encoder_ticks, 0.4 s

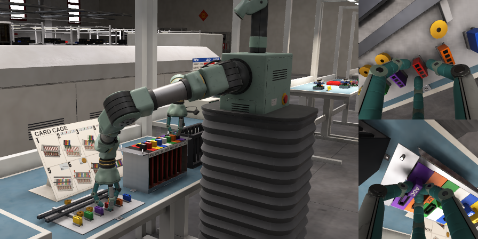R joints 70 28 -78 110 -146 117 128, 447 -88 196, 3 4 -100, -3 100 4, 4, tips 0 -18 143, 4 5 144, -5 4 145. L joints 67 61 -106 95 -125 65 -68, 413 401 26, 0 0 -100, -1 -100 0, 34, tips 0 25 147, 21 -12 147, -22 -12 147. Torso joints 450. Base. Camera -562 1376 627, 55 -81 -20, -83 -56 2
2845,2372,1161,3300,386,3379,3500,4,0,-18,143,4,5,144,-5,4,145,2815,2746,840,3132,629,2792,1279,34,0,25,147,21,-12,147,-22,-12,147,450,0,0,2048

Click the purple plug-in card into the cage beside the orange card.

2819,2362,1157,3276,370,3373,3531,53,0,20,115,-36,-21,90,37,-21,89,2816,2743,840,3126,634,2793,1273,34,0,25,147,21,-12,147,-22,-12,147,449,0,0,2048
